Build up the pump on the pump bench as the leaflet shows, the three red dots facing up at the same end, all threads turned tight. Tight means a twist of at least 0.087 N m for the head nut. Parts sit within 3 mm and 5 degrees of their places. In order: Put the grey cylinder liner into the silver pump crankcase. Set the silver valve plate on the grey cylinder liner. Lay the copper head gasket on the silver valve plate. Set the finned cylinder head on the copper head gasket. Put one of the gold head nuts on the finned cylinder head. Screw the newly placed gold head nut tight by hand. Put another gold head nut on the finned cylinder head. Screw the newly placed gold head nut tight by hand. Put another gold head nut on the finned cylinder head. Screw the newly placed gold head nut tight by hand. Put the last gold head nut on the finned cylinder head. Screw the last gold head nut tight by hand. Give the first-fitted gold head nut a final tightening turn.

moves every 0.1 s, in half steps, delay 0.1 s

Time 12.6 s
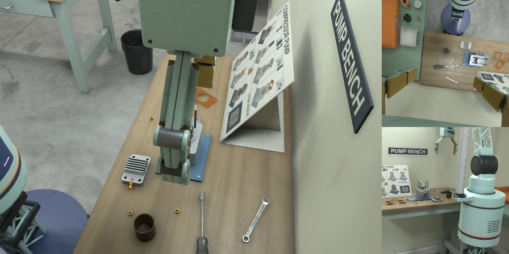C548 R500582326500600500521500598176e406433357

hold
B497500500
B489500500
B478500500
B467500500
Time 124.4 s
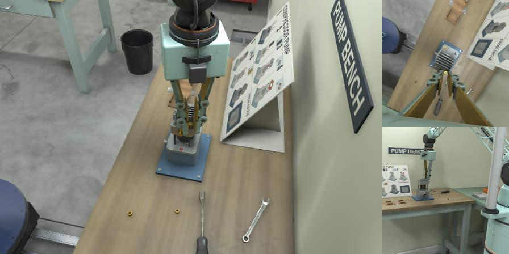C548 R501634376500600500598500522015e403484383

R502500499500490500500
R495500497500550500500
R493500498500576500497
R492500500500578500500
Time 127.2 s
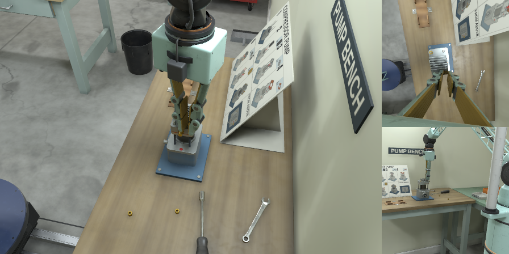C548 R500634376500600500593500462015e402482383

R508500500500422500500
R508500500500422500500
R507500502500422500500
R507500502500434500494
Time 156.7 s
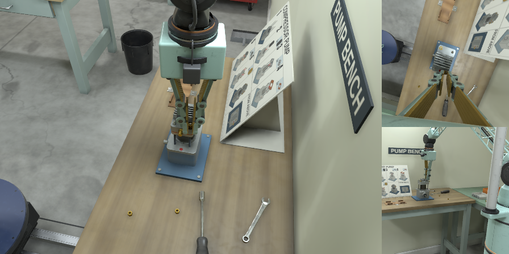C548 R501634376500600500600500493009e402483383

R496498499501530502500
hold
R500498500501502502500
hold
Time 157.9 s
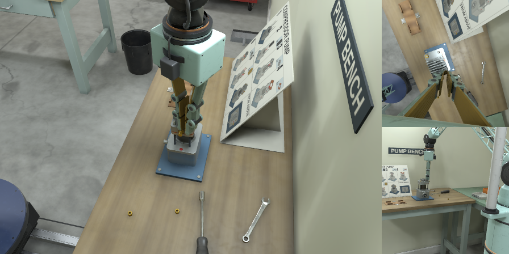C548 R499633376501600500576499435010e401482383

hold
R500498500499500498510
R500498500500500500505
hold
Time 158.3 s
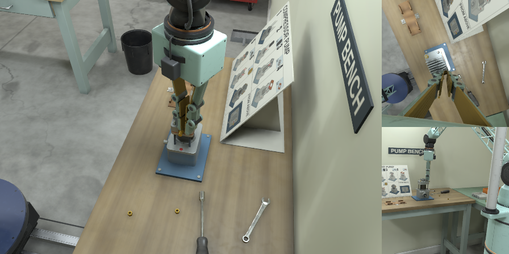C548 R499633376500600500576500435011e401482383

hold
R499496498
R498470492500498500500
R497448482500494500503
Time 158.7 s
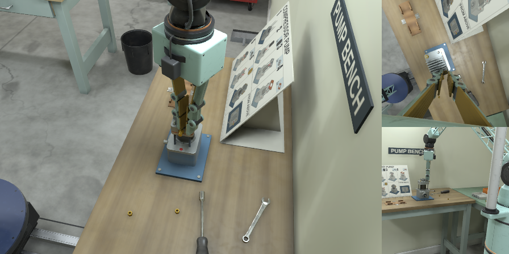C548 R499633376500600500576500435016e401482383

R493478452500484500500
R489530422500476500506
R486568413501474502500
R486576421500476500500
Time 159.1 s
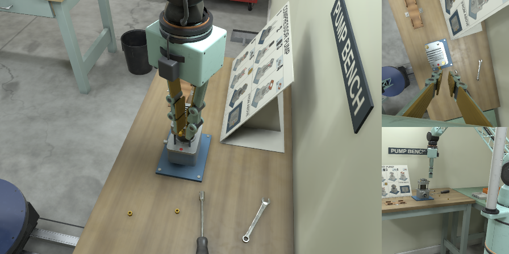C548 R497630366500600500583500444021e399480377

R491584430498478501500
R490590436498482499500
R492598450498486499500
R494600464498490499503
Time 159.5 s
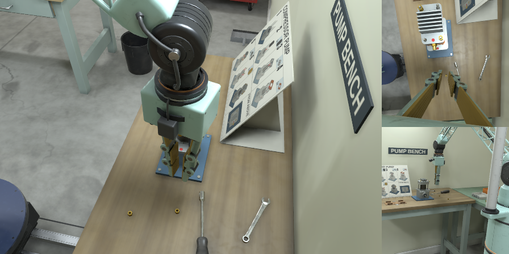C548 R495648350499600501591501459022e405490367

R498588480498494499500
R498566492
R498534501
hold
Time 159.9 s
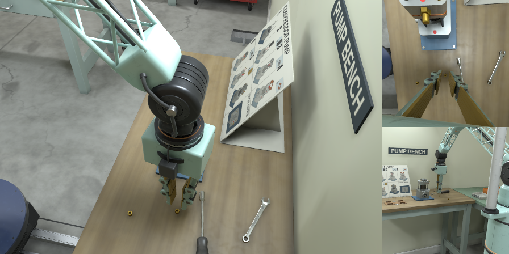C548 R494667345499600501593501463025e411501362

hold
hold
hold
hold
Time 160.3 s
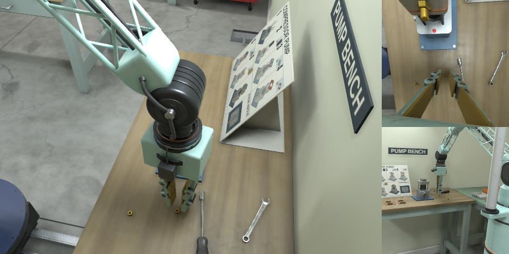C548 R494668345500600500593500463025e411501363

hold
R502502501
hold
hold
hold
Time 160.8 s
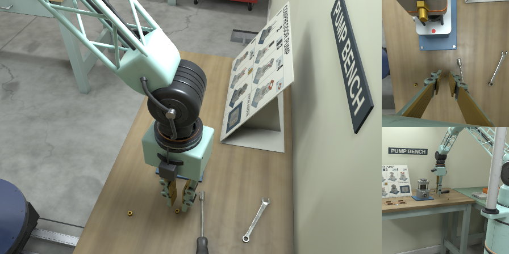C548 R494668345500600500593500463025e412501363

R498512499500498500500
R498524499500496500500
R500528500
R500524500499498498500
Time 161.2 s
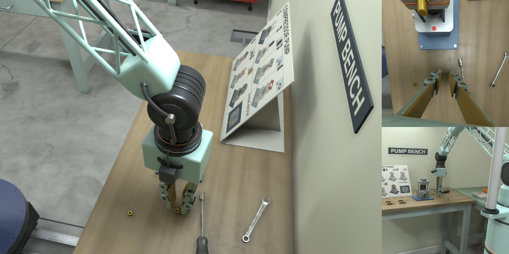C548 R494672345499600500594500465025e412503362

R500514500499498498500
hold
hold
hold
R500500500500500500483
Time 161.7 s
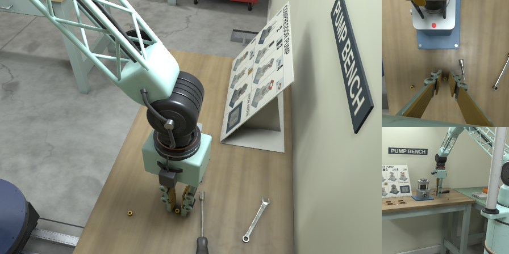C548 R494674345500600500594500466025e413505362

hold
hold
hold
hold
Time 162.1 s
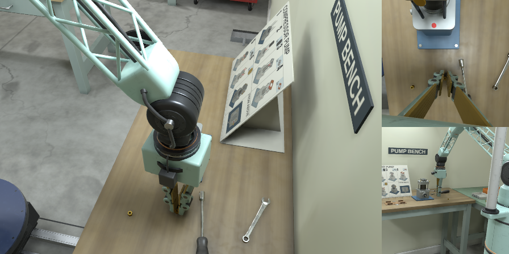C548 R494674345500600500594500466010e413505362

hold
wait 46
R500462500
R500422500
R501392504500498500500
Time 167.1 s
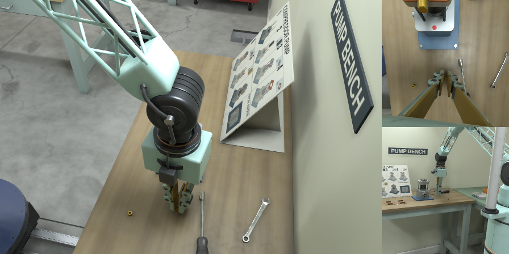C548 R494669345501600499594499466010e412503363

R504388513501496502500
R505388534501492504500
R509396554501488502500
R515414575501484502500
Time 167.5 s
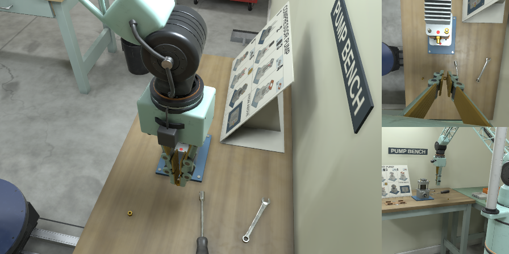C548 R495644350501600500595499470010e404488366

R518426593501478504500
R520438602501476504500
R521442604501476502500
R519444607501476502500
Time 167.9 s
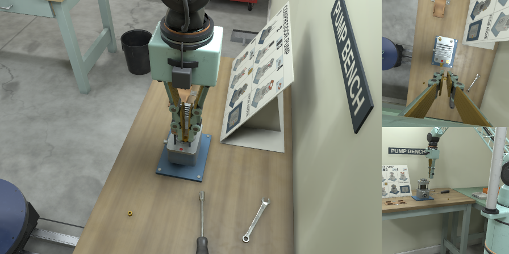C548 R499628370501600499599499486010e400480378

R519448607502474501500
R520480602502476501500
R519516590502478501500
R512550559502486501500
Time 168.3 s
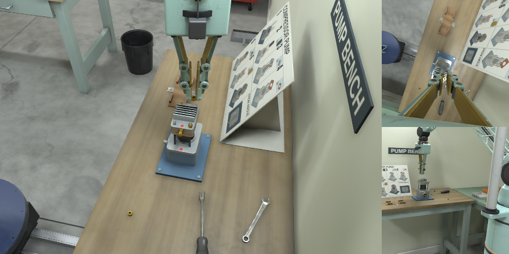C548 R503620393500600499600500504010e399478392

R505560524502494499500
R501542502
hold
hold
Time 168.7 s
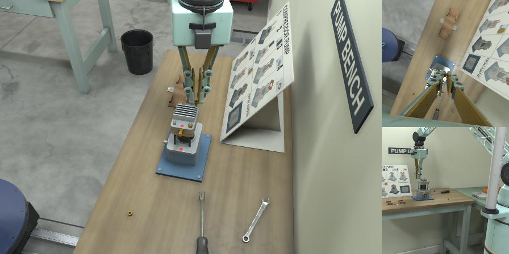C548 R504630398499600499600501509010e403484396

R500500500
hold
hold
hold
R500504500
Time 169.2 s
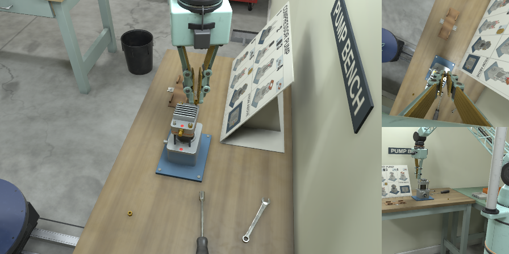C548 R504630398500600500600500509010e403484396

R500506500
R500506500
R500504500
R500506500
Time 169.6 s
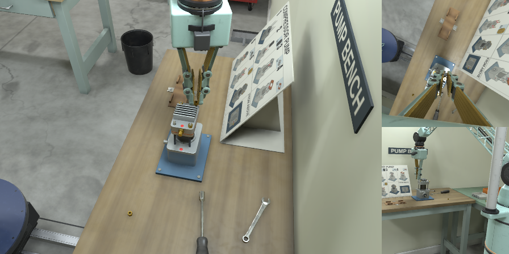C548 R504631398500600500600500509010e403484396

R500508500
R500508500
R500506500
R500504500
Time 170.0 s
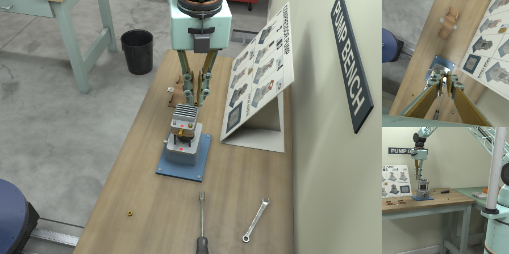C548 R504632398500600500600500509010e404485396

R500502500
hold
hold
R502502499500528500500
R506502500500556500500
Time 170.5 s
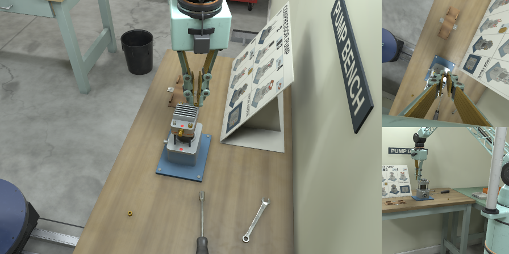C548 R504633398500600500600500507010e404485396

R506502498500566500500
R506502498502566499500
R505502496501564498500
R505502496499564498500
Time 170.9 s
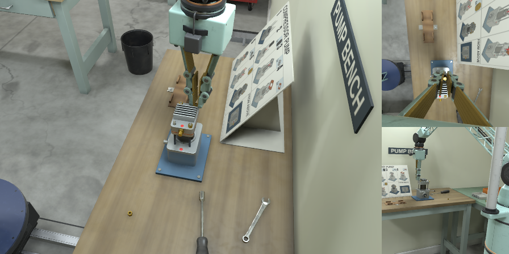C548 R505633398500600500591501458010e405486395

R505502496500564500500
R505502496500560500505
R503502497499538498500
hold
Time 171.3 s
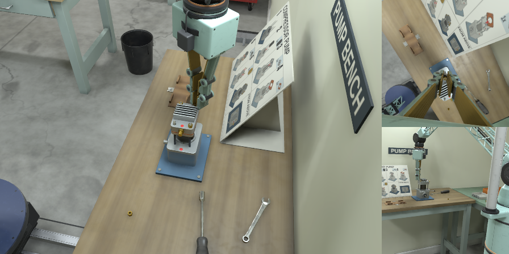C548 R507633397499600500563500422015e406487395

hold
R498498501500494500500
R497498503500466500500
R497498505500436500500
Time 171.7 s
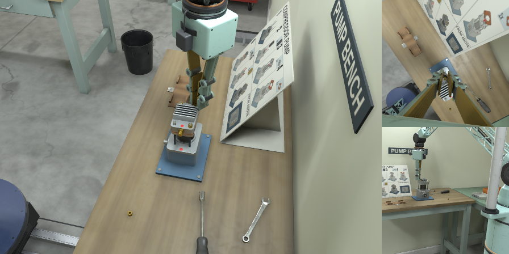C548 R506633397500600500565500424015e405487395

R495500505500424500500
R495502504500422500500
R492502502500424500500
R492502502500424500500
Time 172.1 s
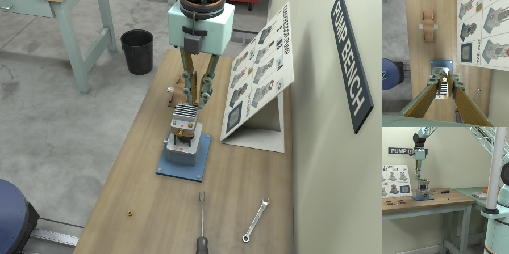C548 R505633398500600500596500473015e405486396

R492502500500422500500
R494502500500434500494
R500502500500490500500
R504502501501548502500
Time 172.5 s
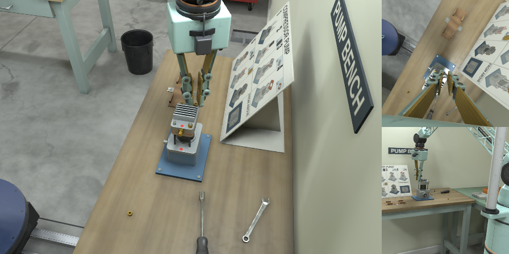C548 R504633398501600500598499522011e404485396

R508502500501574502497
R508502498500580500500
R508502498499580498500
R507500496499580498500
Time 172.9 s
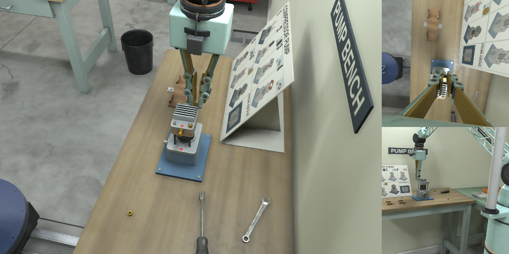C548 R505633398499600500595501467009e405487396

R505500496499578498500
R505500495499566498505
R500500500499510498500
R497500503500452500500
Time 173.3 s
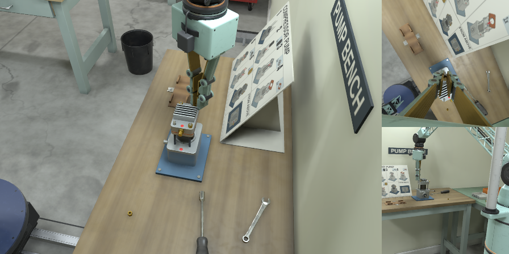C548 R506633398500600500567500426010e406487395

R493500504500426500500
R495500504500422500500
R492500502500422500500
R494500502500422500500
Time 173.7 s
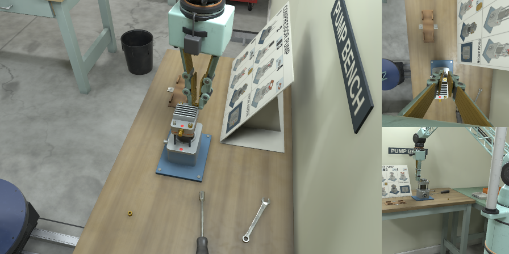C548 R505633398500600500596500472015e405487396

R494500500500422500500
R494500500500434500494
R498500501500490500500
R504500501500548500500
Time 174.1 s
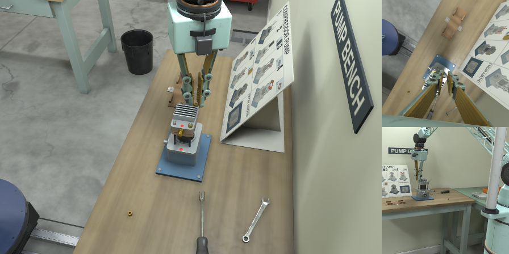C548 R504633398500600500598500522010e404485396

R508500500500574500497
R508500500500580500500
R508500498500580500500
R505500496501578498500
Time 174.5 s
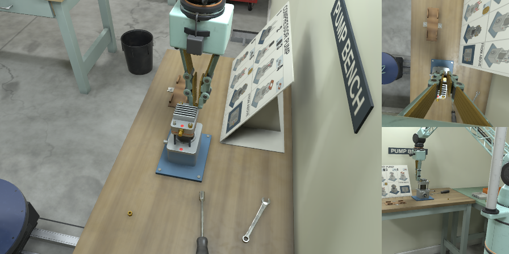C548 R505634398499600500594501467010e405487396

R505500496501576498500
R505500496499566498505
R500500500498510499500
R495500504499452498500
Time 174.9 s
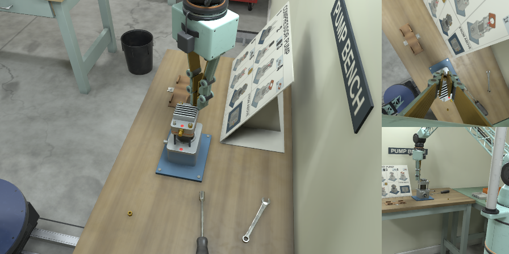C548 R507633398500600500567500426014e406488395

R495500504500426500500
R495500504500420500500
R495500504500422500500
R492498500500422500500
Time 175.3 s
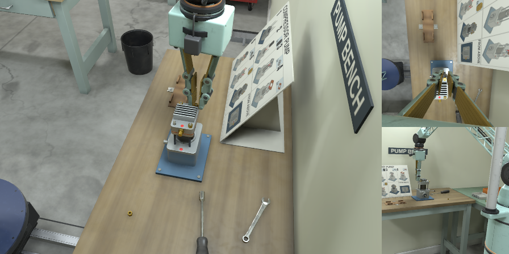C548 R505634398500600500596500472015e405486396

R492500500500422500500
R494502500500434500494
R500500500500490500500
R504500501501550502500
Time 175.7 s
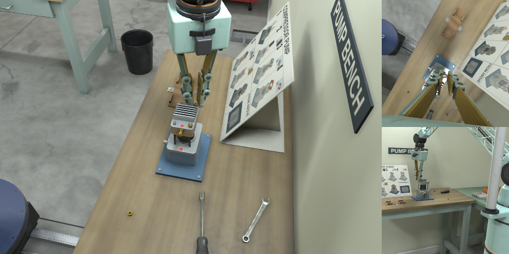C548 R504634398501600500598499522013e404485396

R508500500500576500500
R508500498500578500497
R508500498499578498500
R505500496499578498500
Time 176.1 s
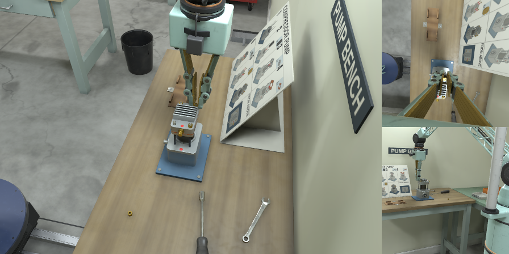C548 R505634398499600500594501467010e405487396

R505500496499576498500
R505500496499572498500
R503500497499544498500
hold
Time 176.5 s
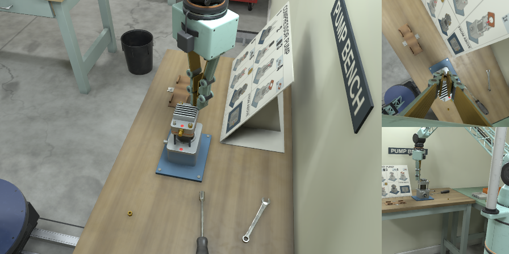C548 R507634397500600500563500422009e406488395

hold
R497500503500466500505
R495500505500434500500
R493500504500422500500
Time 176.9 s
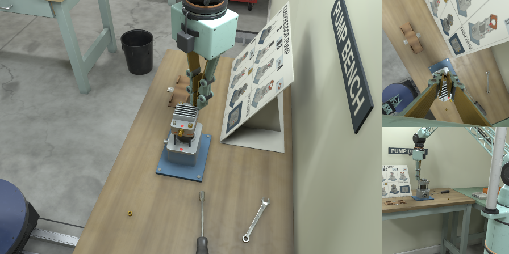C548 R506634398500600500574500433010e406487395

R495498504500422500500
R494498502500424500500
R492500502501422502500
R492502500501422502500
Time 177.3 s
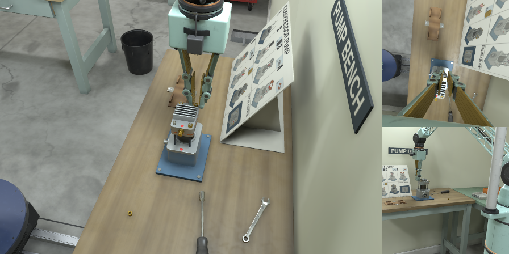C548 R505633398500600500599499487015e405486396

R494502500500434500494
R498500499500490500500
R504498501500550500500
R508500500501576502500
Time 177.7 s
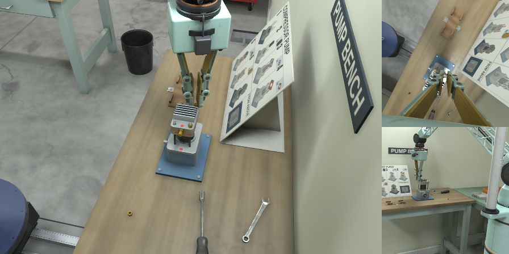C548 R504633398500600500599500512010e404485396

R508500500500580500497
R508500498499578498500
R505500496499576498500
R505500496499576498500
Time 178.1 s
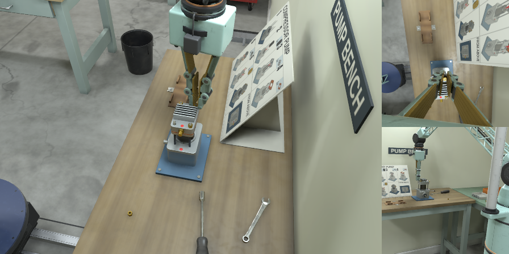C548 R506633398499600500588500453010e405487396

R505500496499566498505
R500500500499512498500
R497500503499452498500
R493500504500424500500
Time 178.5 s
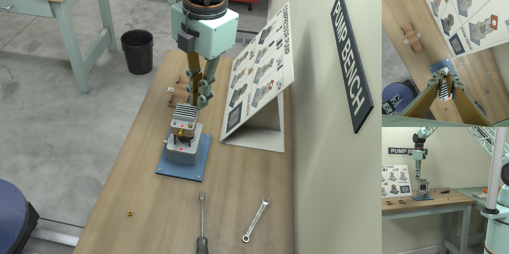C548 R506634398500600500574500433015e406487395

R494500502500420500500
R494500502500422500500
R492500502500424500500
R492500502500424500500
